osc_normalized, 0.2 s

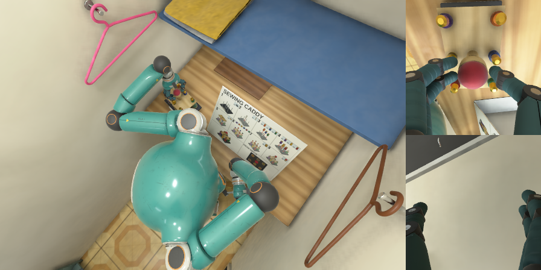R 267 -113 109, 17 -99 -1, 35 7 -93, 126, tips 0 -75 146, 12 74 147, -12 74 147. L -99 460 141, 2 -1 -100, 73 68 1, 43, tips 0 31 146, 12 -29 147, -12 -30 147. Base. Camera 210 -32 1073, -15 28 -95, 99 11 -13

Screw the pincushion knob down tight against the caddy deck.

[0.000, 0.000, 0.000, 0.000, 0.000, 0.000, -1.00, 0.000, 0.000, 0.000, 0.000, 0.000, 0.000, 0.000, 0.000, 0.000, 0.004, 0.001, 0.001, -0.006, -0.012, 0.625, 0.31, 0.000, 0.000, 0.000, 0.000, 0.000, 0.000, 0.000, 0.000, 0.000, 0.000, 0.000, 0.000]
